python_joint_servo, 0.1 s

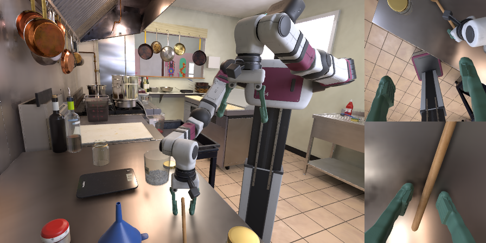R joints 40 19 43 -161 84 -29, 517 -241 16, 0 0 -100, 44 -90 0, 38. L joints 95 -8 26 -161 112 -146, 504 -93 352, 0 0 -100, 0 -100 0, 100. Torso joints 940. Camera 1046 -39 456, -90 -37 -24, -40 92 4
right.servo_j([0.698, 0.327, 0.745, -2.815, 1.460, -0.515])
right.gripper.move(0.038)
left.servo_j([1.663, -0.142, 0.451, -2.806, 1.953, -2.548])
left.gripper.move(0.100)
torso.move(0.940)

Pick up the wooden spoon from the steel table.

right.servo_j([0.727, 0.325, 0.649, -2.809, 1.415, -0.511])
right.gripper.move(0.028)
left.servo_j([1.724, -0.136, 0.316, -2.787, 1.879, -2.572])
